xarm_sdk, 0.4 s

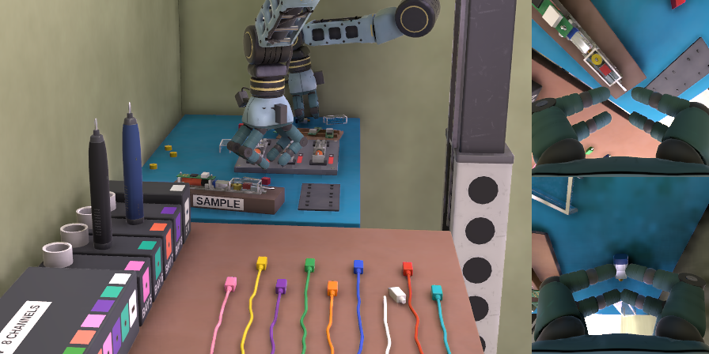R 244 -364 1, -19 0 -98, 2 -100 0, 9, tips 19 -12 109, 19 13 109, -19 7 108, -19 -7 108. L 291 278 74, 0 0 -100, -77 -64 0, 22, tips 19 19 109, 19 -19 109, -19 -19 109, -19 19 109. Base. Camera 160 1763 526, 9 -95 -30, -100 -9 0
right.set_servo_cartesian([244.0, -363.9, 1.2, -179.8, 11.0, 1.3])
right.set_gripper_position(68)
right.move_thumb(18.6, -11.9, 108.7)
right.move_index(18.6, 13.3, 108.6)
right.move_middle(-18.6, 7.1, 108.4)
right.move_ring(-18.6, -6.8, 108.4)
left.set_servo_cartesian([291.2, 278.3, 74.5, 179.8, 0.2, -50.3])
left.set_gripper_position(170)
left.move_thumb(18.7, 19.5, 109.3)
left.move_index(18.6, -19.0, 109.2)
left.move_middle(-18.6, -19.0, 109.3)
left.move_ring(-18.6, 18.7, 109.2)
base.move(0.0, 0.0, 0.0)

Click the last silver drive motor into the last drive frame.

right.set_servo_cartesian([244.6, -363.7, 3.0, -180.3, 11.0, 1.2])
right.set_gripper_position(0)
right.move_thumb(18.5, -8.8, 107.6)
right.move_index(18.6, 9.9, 107.0)
right.move_middle(-18.6, 5.1, 106.8)
right.move_ring(-18.6, -4.9, 106.8)
left.set_servo_cartesian([291.2, 278.2, 74.5, 179.8, 0.2, -50.3])
left.set_gripper_position(169)
left.move_thumb(18.9, 20.2, 109.3)
left.move_index(18.6, -19.5, 109.4)
left.move_middle(-18.6, -18.7, 109.1)
left.move_ring(-18.6, 18.3, 108.9)
